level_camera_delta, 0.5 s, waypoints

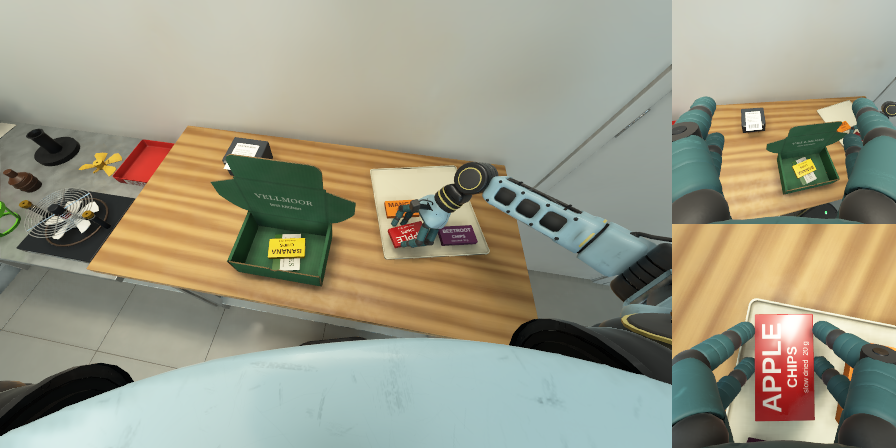R 187 589 307, -48 87 -13, -26 0 97, 48, tips 19 -32 131, 19 32 131, -19 34 131, -19 -34 131. L -348 85 217, 40 39 83, 92 -13 -38, 112, tips 19 66 131, 19 -66 131, -19 -66 131, -19 66 131. Base. Head -5 60. Camera 647, 0 87 49, 100 0 0

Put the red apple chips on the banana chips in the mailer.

R421450434498531499501t500500501i500500500m500490499r500508500 L500500500i500500500m500500500r500500500 B500500500
